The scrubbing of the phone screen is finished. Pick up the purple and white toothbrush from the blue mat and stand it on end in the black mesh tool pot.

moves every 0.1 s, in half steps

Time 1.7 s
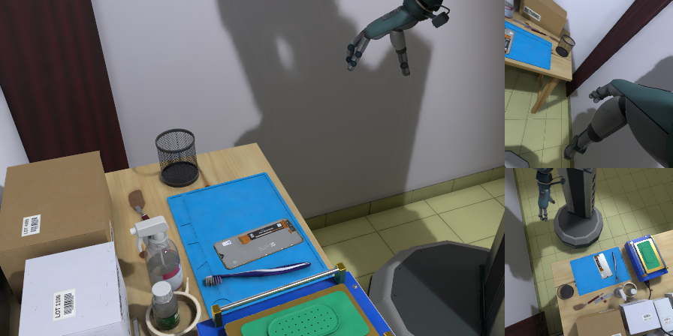C538 R564632504500600500405500530096t515488623i521606624m504606625e552502511

hold
Rm500498500
Ri498500500m500481499
Ri496500500m500456485
Ri495500500m501444462
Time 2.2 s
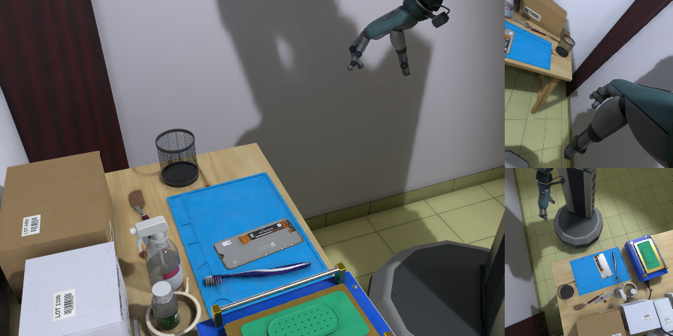C538 R564632504500600500405500530093t515488623i519606624m504586623e552502512

Ri496500500m502456456
Rm502480467
Rm501495485
Rm501498493
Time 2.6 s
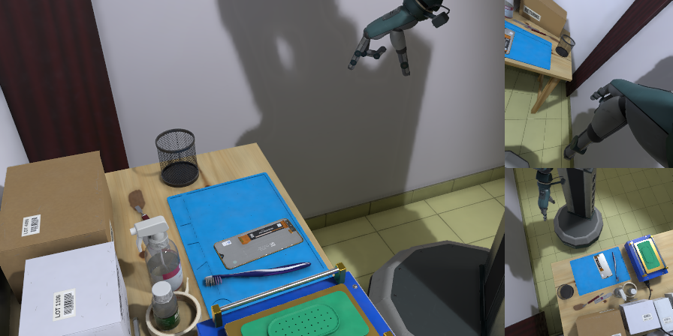C538 R564632504500600500405500530072t515488623i516605624m506544579e552502512

Rt500501501i500498501m500500495
R498500496500498500500t500511501i500483501
R495502490502492500500t500512501i500484501
R487504477504484502500t500513501i500487500
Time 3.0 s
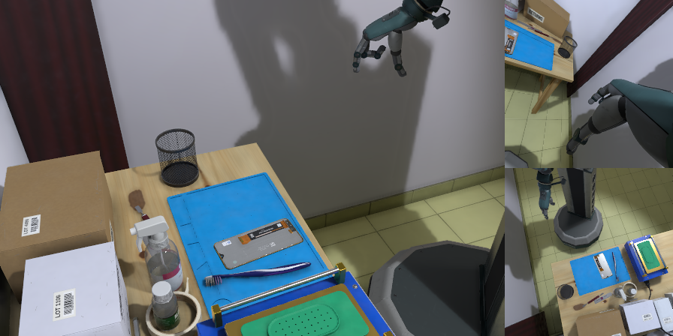C538 R564632503500600500404500528058t515494624i516591626m506544575e552502510

R478506465506476502500t500509501i500489500
R472508454508470502500i499487500
R469510446508466504500t500503498i500487500
R465512440508464504500t500507499i500488500
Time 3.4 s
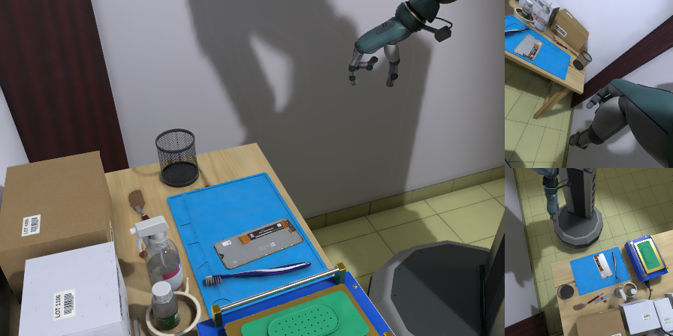C538 R557635492496600507400496503040t515505625i515576625m506544574e549504498

R465512438510464505500t500510500i500493500
R463512438510464507500t500511500i500495500
R463512436510464509500t500511500i500496500
R464514432510466509500t500510500
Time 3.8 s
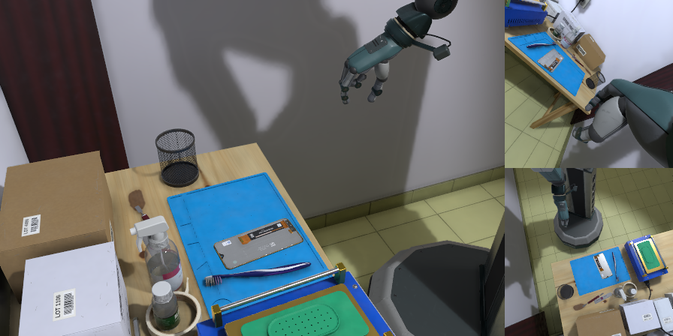C538 R550637481490599512403492478026t515516625i515570625m506544574e548505482

R462514430510466509500i500499500
R460514428510466509500t500508499i501489498m500500499
R458516428509466511500t500505500i500499500m500499500
R458518426511466511500t500509498i500491498m500500499
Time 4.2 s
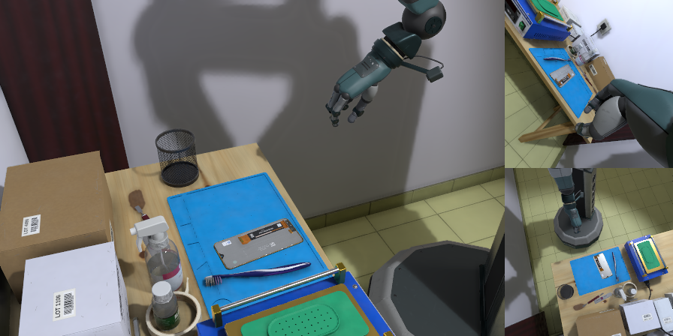C538 R539641464478596516414488450013t516525624i516564625m506543574e549507468

R458518424511466513500t501518495i502485495m500500497
R456518421511466513500t499500500i499504500m500500501
R456520419511468515500i499509502m500500501
R454522417511468517500t499490503
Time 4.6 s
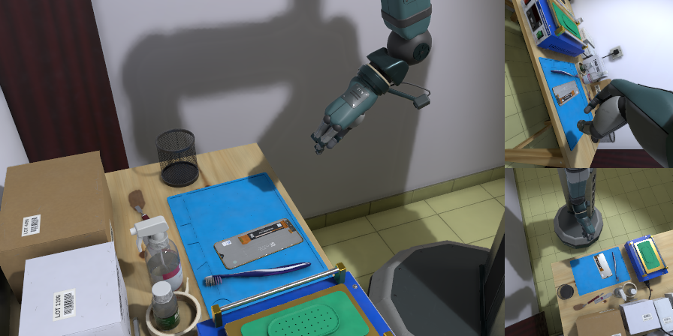C538 R529645447464591518431486429010t515529624i516565625m506543574e552511456

R454524417513468517500
R454526417513470517500
R456526417511472519500
R456528419513472521500
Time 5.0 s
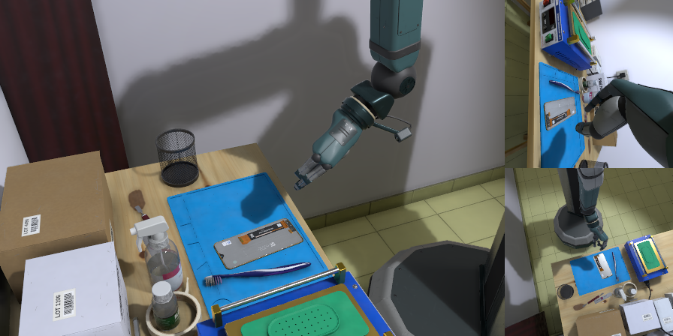C538 R518651429448584516451486414015t515526625i515568625m506544574e555519447

R456530421513472521500
R458534424513474523500
R462536426515474525500
R466538432515476525500
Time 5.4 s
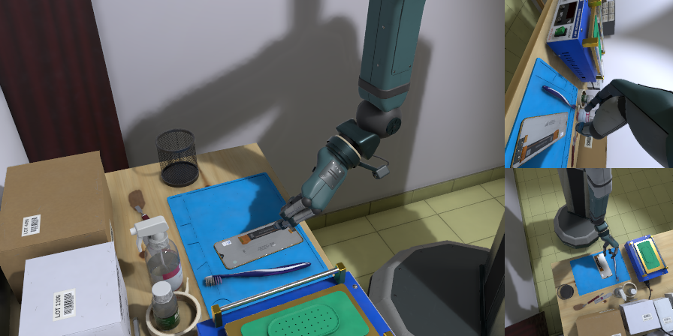C538 R508658412431571513471489405015t515526625i515568625m506544574e559532441

R469542440515478525500
R477544453515480525500
R484542465513482525500
R493536480511488521500
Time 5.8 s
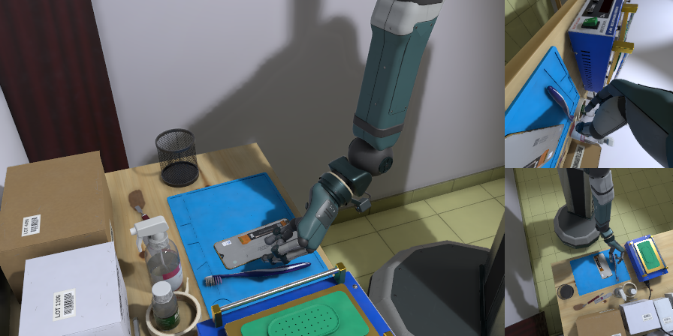C538 R502667403417556509486496401015t515526625i515568625m506544574e564548440

R498524492507492514500
R502512496
R502504498
R502502500500500500500
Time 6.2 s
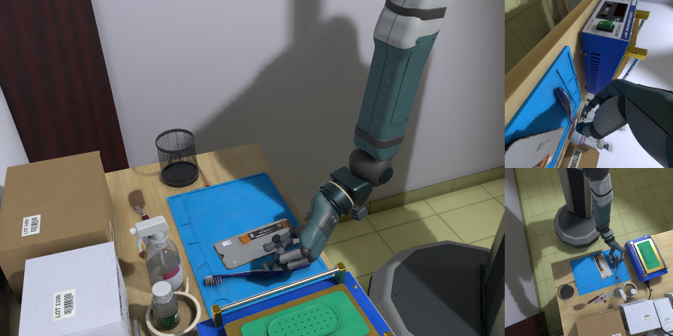C538 R502669402415552508489497401015t515526625i515568625m506544574e566553440

hold
hold
R500498500
Re496498498
Re494498496
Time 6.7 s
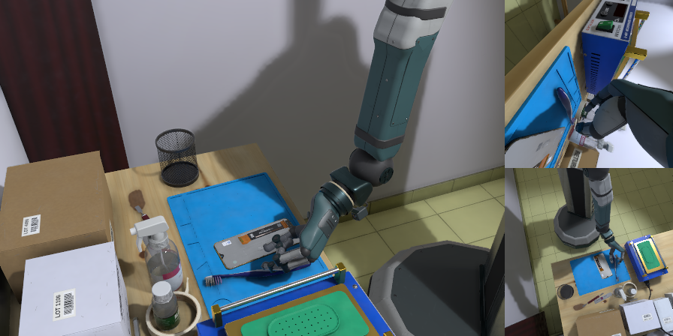C538 R502669402415552508489497401015t515526625i515568625m506544574e566553440

Re492496496
Re490496493
Re490496493
Re490496493
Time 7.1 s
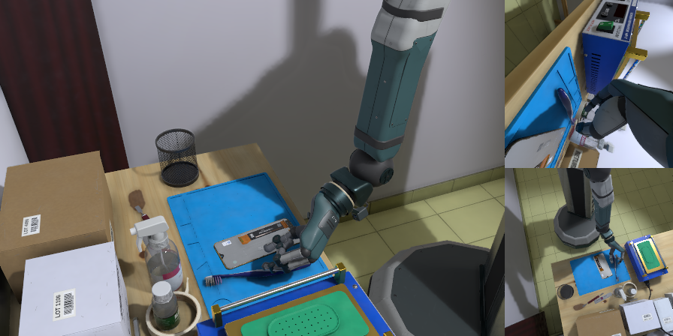C538 R502669402415552508489497401015t515526625i515568625m506544574e564553439

Re492496496
Re492498496
Re494498496
Re494500498
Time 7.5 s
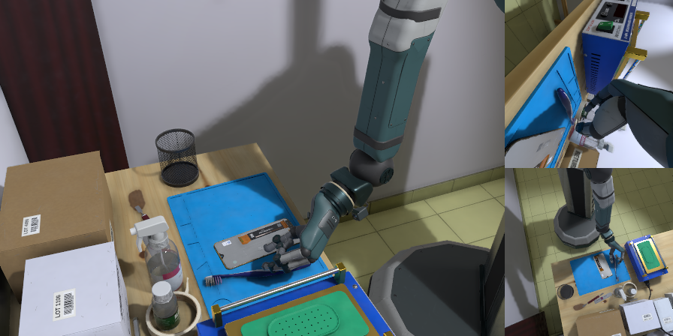C538 R502669402415552508489497401015t515526625i515568625m506544574e563552438

Re496500498
Re496500500
R500502502
hold
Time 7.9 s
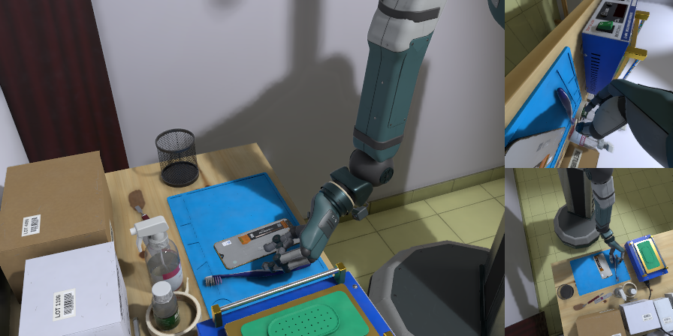C538 R502669402415552508489497401015t515526625i515568625m506544574e562552437

hold
R500500500
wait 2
R502506498
R504514494500498502500
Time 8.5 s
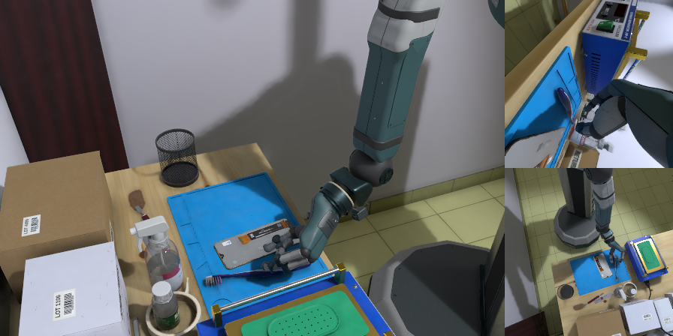C538 R502669402415552508489497401015t515526625i515568625m506544574e562553437

R504526494
R502534498
R502532500
R502524500
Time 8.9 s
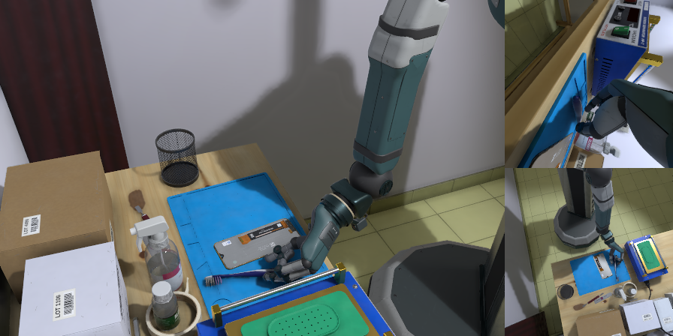C538 R502676401414551507490497401015t515526625i515568625m506544574e563560437

R502514500
R500506498
R500504500
hold
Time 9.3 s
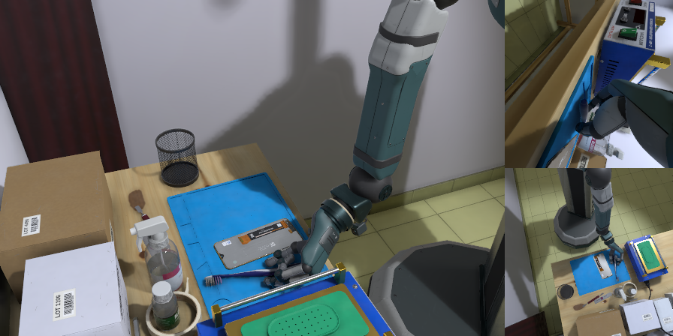C538 R503678401414551507490497401015t515526625i515568625m506544574e564562438

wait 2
R500502500
hold
R500502500
Rt501500500
hold
Rt502500500
Rt502506500i500495500
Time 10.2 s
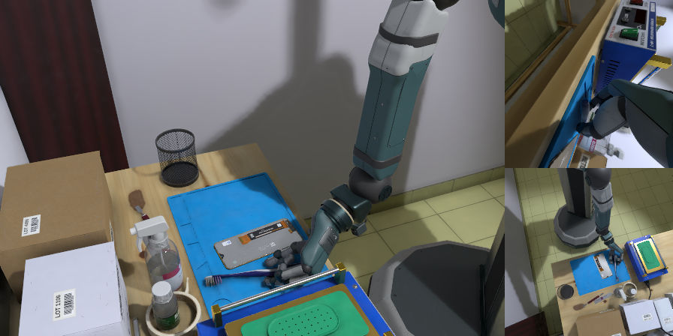C538 R503678401414551507490497401015t514526624i515568625m506544574e564562438

Rt501505500
R500500498t501506500i500495500
Rt501506500i500494500
Rt501506500i500495500
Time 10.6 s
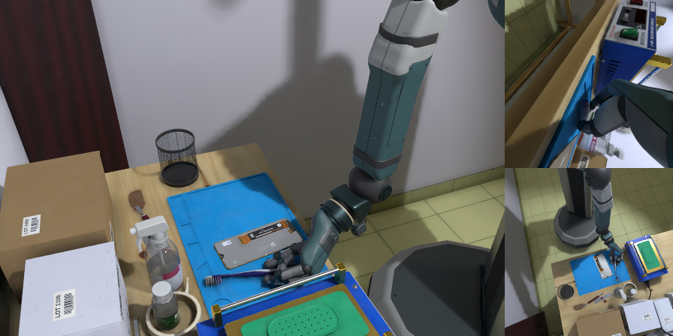C538 R502678401414551507490497401007t514531625i515562626m506544574e564562438

Rt501506500i500494500
Rt501506500i501494500
Rt501504499i500496499
R500500500t501507497i501494497m500500497
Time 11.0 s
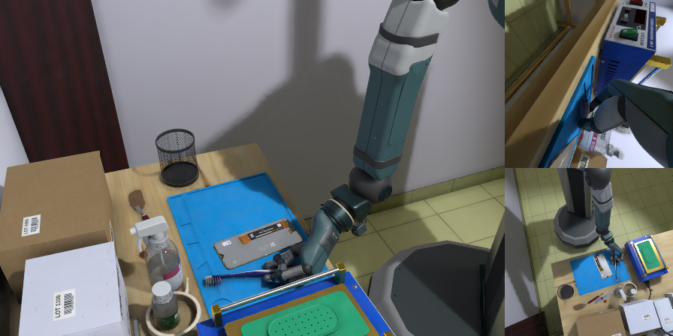C538 R503678401414551507490497401003t514533625i516559627m506544574e564562438

Rt502506498i501495498
Rt502505498i501496498m500500497
Rt501504499m500500497
Rm500500497
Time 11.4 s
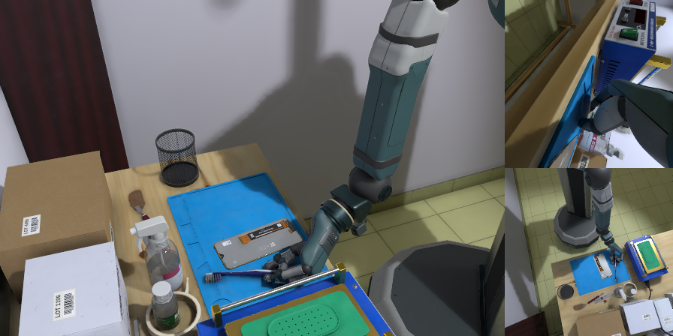C538 R503678401414551507490497401002t515534624i516559625m506544571e564562438

hold
hold
R502496500
R502492500
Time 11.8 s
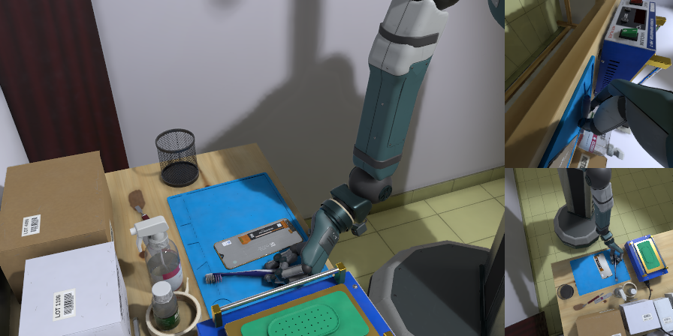C538 R503678401414551507490497401002t515534624i516559625m506544569e564562438

R500486500490504499500
R498484502478508497500
R498482504472512496500
R498480504468512496500
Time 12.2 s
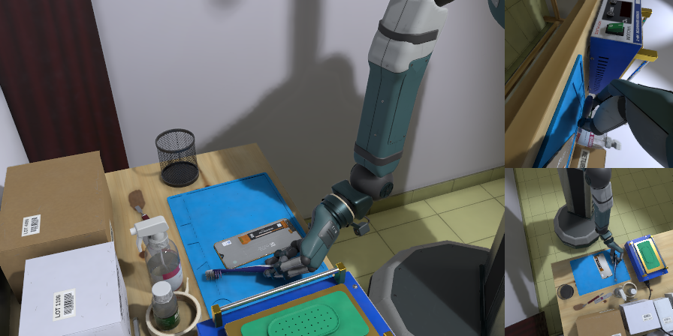C538 R503675401416554505485484402002t515534624i516559625m506544569e563561438

R496480506466512496500
R495480510468512494500
R493480514470512494500
R491480514472510494500
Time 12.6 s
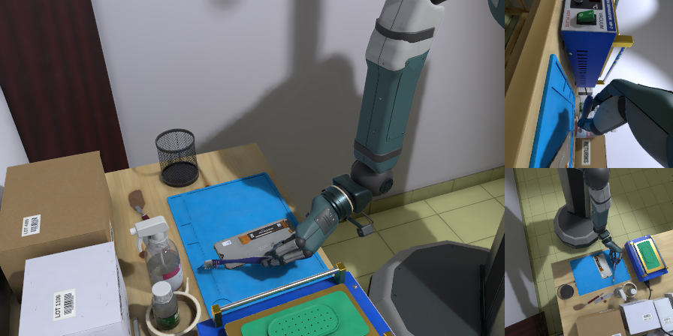C538 R502670403418558498475462411002t515534624i516559625m506544569e562561440

R493484510480508495500
R496490508488504497500
R498496506494502500500
hold
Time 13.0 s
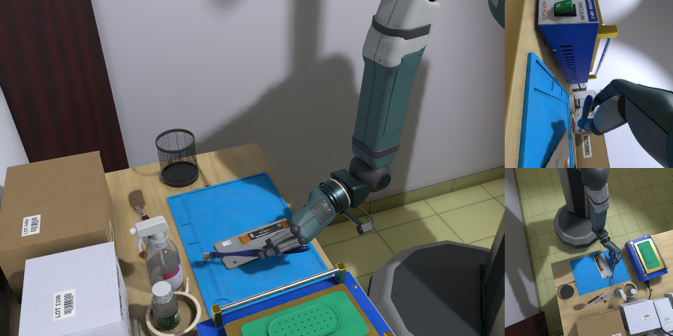C538 R501668404420560495470454417002t515534624i516559625m506544569e561560441

hold
hold
R500496500496500498500
R500492500490502495500
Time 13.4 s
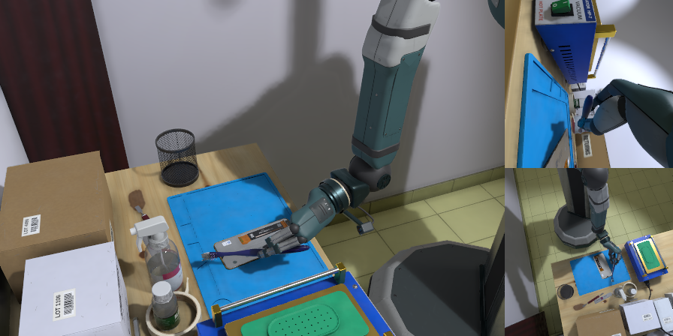C538 R501667404420560494469452418002t515534624i516559625m506544569e561560441

R500484504482504493500
R498478506474508491500
R493474510471510488500
R491470516469510486500
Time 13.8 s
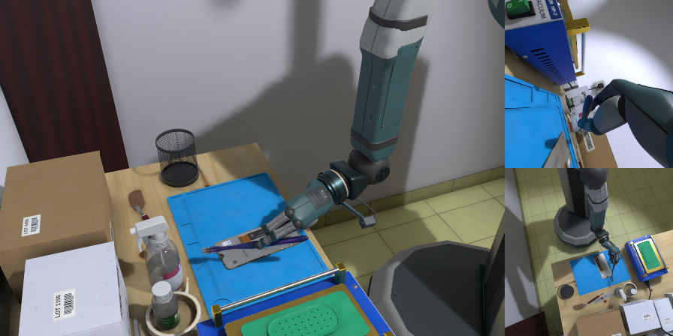C538 R500663406425565487460440431002t515534624i516559625m506544569e560557442

R487468523467512486500
R484466529467514486500
R480464537469514484500
R476462543471516482500
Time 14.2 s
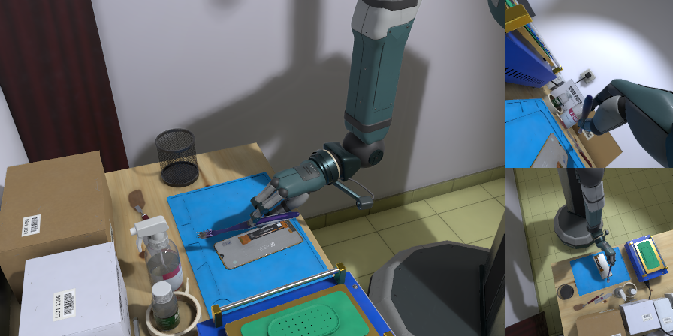C538 R496655412431569478446431451002t515534624i516559625m506544569e557551446

R473460551471518482500
R471458556471518484500
R467458560473520484500
R464458564473520482500
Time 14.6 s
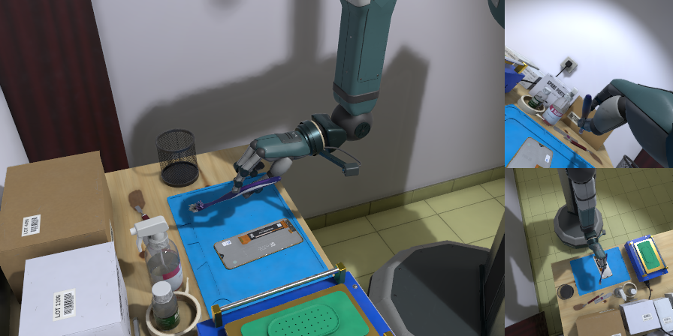C538 R490646424437572471432431475002t515534624i516559625m506544569e553542453

R462456568473520482500
R462456570475522483500
R460456574475522485500
R460456576475522485500
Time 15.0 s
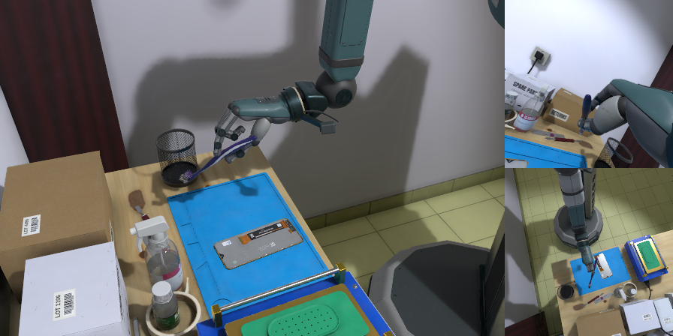C538 R482637439442574466421438501002t515534624i516559625m506544569e550531463

R460458576475524483500
R460460576475524483500t499504499
R460460578475524485500
R460464576477524485500
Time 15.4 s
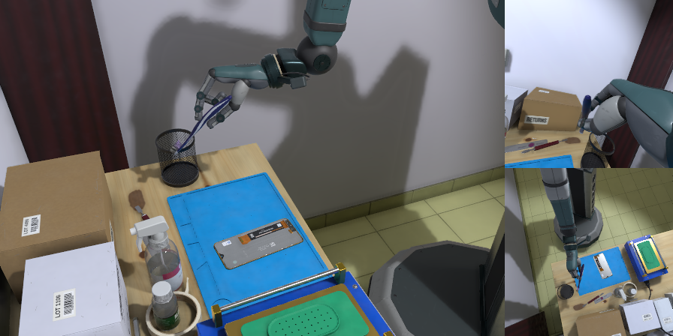C538 R473628455445574462416452526002t514534624i516559625m506544569e550521473

R462468574477524483500
R462472570475524483500
R466478566475522483500
R471486560477522483500
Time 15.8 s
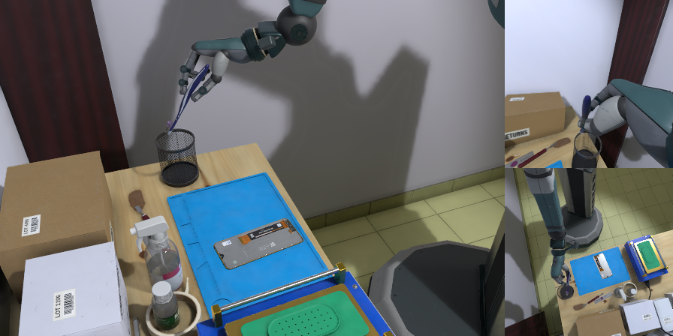C538 R465623469448574457418470548002t514534624i516559625m506544569e551514481

R475496549477520483500
R482504535479518485500
R491508522485512489500
R497508510492506492500
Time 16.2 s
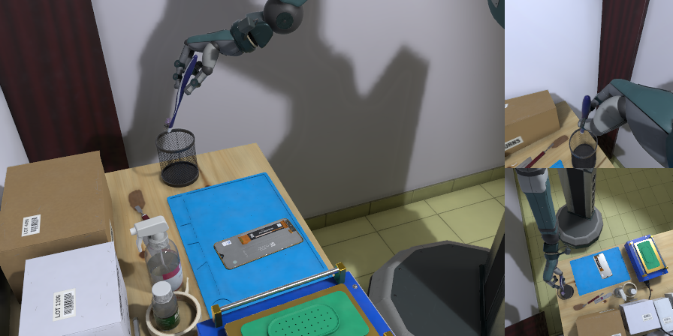C538 R462624475451573452421486560002t514534624i516559625m506544569e551513485

R500504504
hold
R500500502500500500500
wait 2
R500504502496502500500
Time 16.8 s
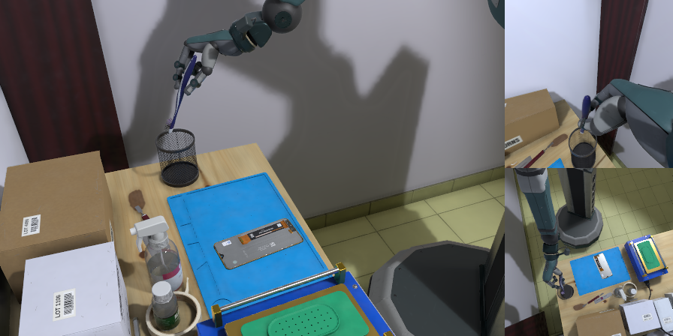C538 R462624475451573452422487561002t514534624i516559625m506544569e551513485

R498510504492506498500
R497520510486510495500
R497530514480514493500
R497542516476518493500
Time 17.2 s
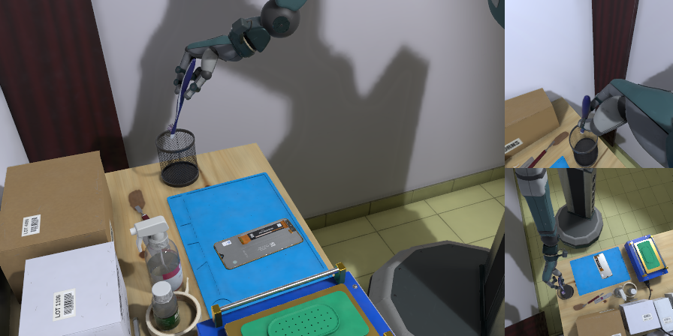C538 R461628476450570449426497567002t514534624i516559625m506544569e550516486

R497552516476518493500
R497564514478516493500
R497570512482514493500
R500566508490508495500
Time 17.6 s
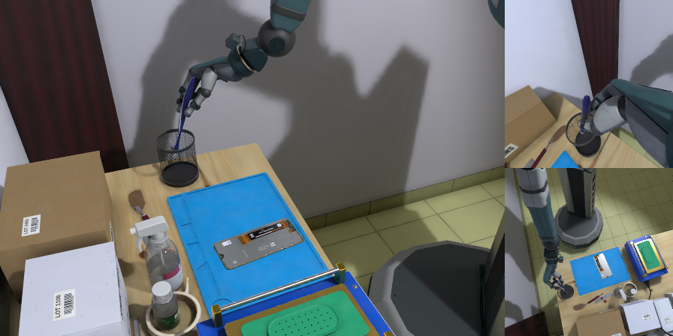C538 R460641479447564444435512575002t514534624i516559625m506544569e547527487

R502556506
R502540504
R500528502
R500516502
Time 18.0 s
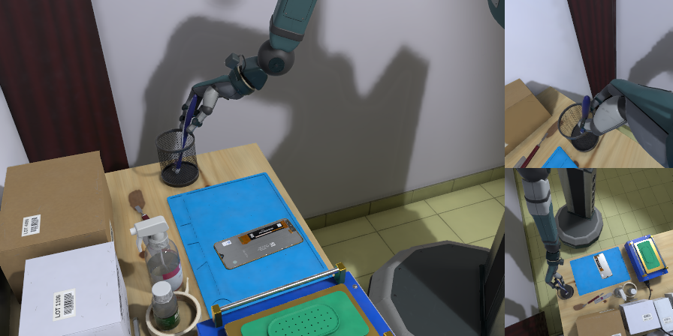C538 R460650479447564444436513576002t514534624i516559625m506544569e546536488

R500508502
hold
hold
hold
R500504500
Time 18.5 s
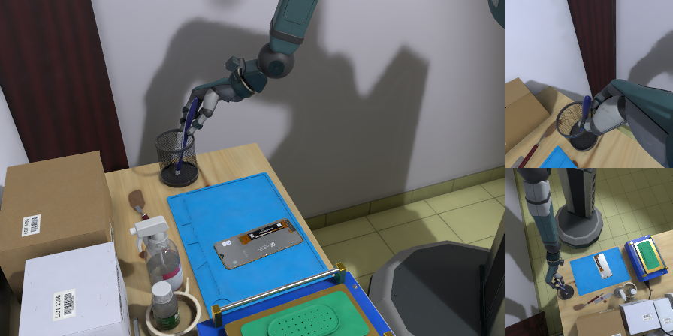C538 R460652480447564444436513576002t514534624i516559625m506544569e546537488

Rt501503499i500497499
R500504500t500501500i500499500
Rt500499500i500501500
Rt499497500i500504500
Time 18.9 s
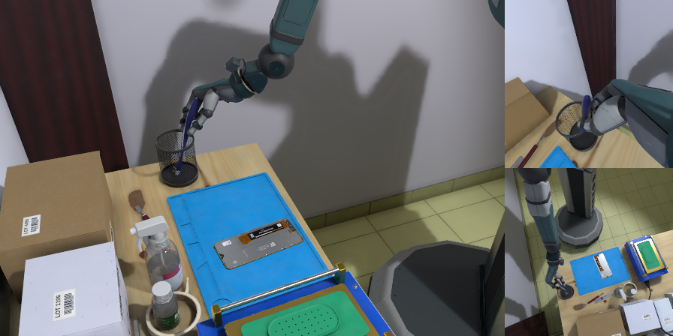C538 R460652480447564444436513576003t515533625i516559625m506544569e546538488

Rt499497500
hold
Rt500498500m500500502
Ri499501500m500499503
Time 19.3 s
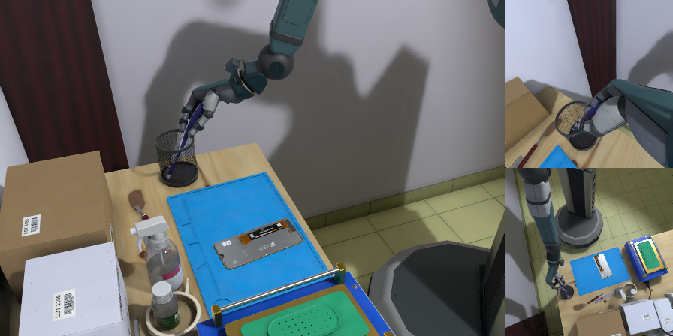C538 R460653480447564444436513576008t514530625i516563625m506544569e546538488

Rt501495500i499506500m500499504
R502498500t501489500i499511500
R504494502t501490500m500500502
R510486505498502500500i500507500m500501502
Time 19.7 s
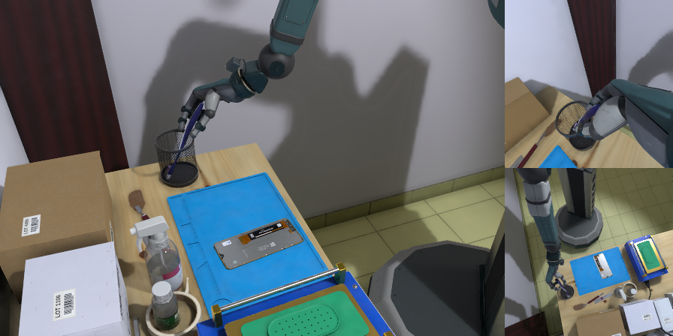C538 R461652480447564444436513576017t515524625i515570625m506543573e546537488

R516478509
R527466516500502500500
R541460522500504500500
R554450529500506500500
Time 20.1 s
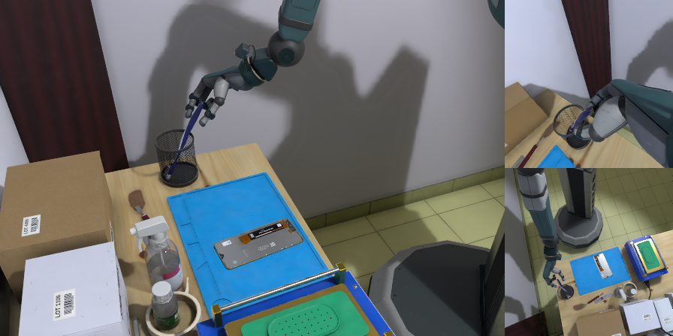C538 R467645483445563445438514577025t515519625i515574625m506544574e547528490

R564446532500506500500
R562448531500506500500
R554456529500506500500
R539470520500504500500
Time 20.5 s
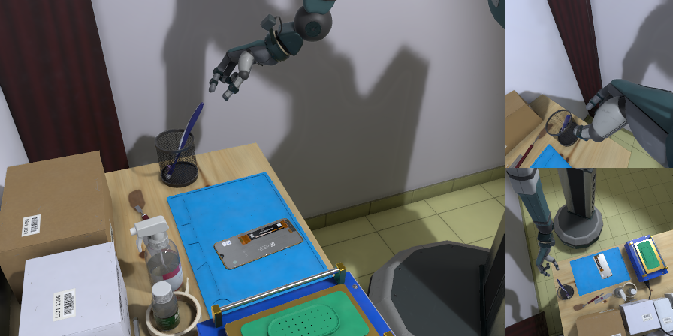C538 R480634490443563448442513580025t515519625i515574625m506544574e551514494

R523484511
R510492505500502500500
R504498500
hold
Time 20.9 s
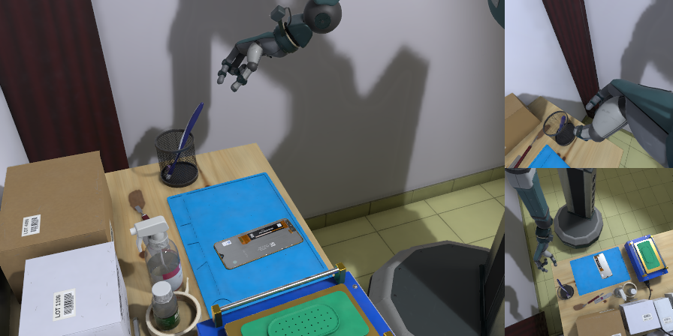C538 R483632492442563449443513581025t515519625i515574625m506544574e552512495

hold
hold
hold
hold
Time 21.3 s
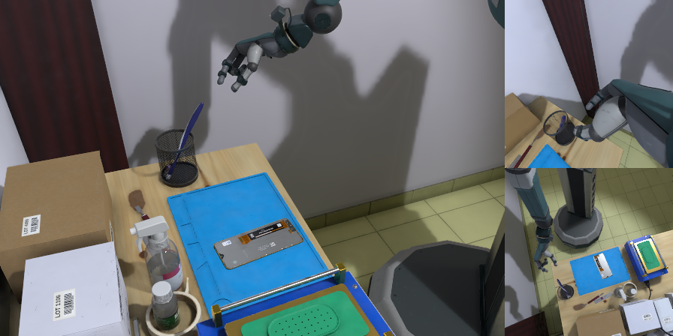C538 R483632492442563449443514581025t515519625i515574625m506544574e552512494

hold
hold
hold
hold
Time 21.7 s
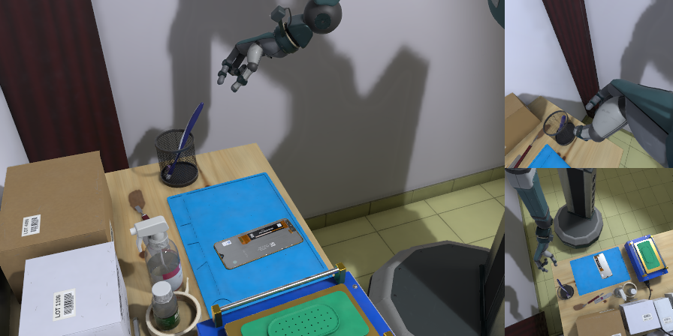C538 R483632492442563449443514581025t515519625i515574625m506544574e552512494

done
